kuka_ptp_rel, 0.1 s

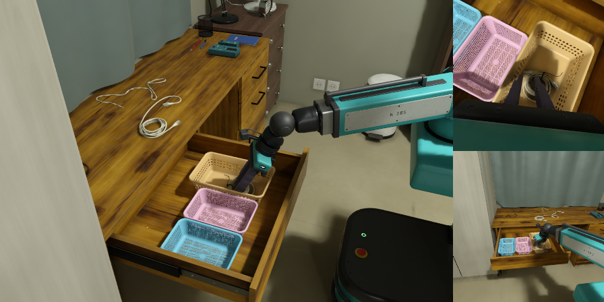R joints -27 82 13 -5 -56 9, 635 283 46, 43 15 -89, 34 -94 1, 30. Torso joints 460. Camera 317 1175 878, 30 -75 -59, -93 -36 -1

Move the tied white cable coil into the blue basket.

PTP_REL {A1 -0.02, A2 -0.80, A3 1.1, A4 -0.06, A5 0.80, A6 0.10}
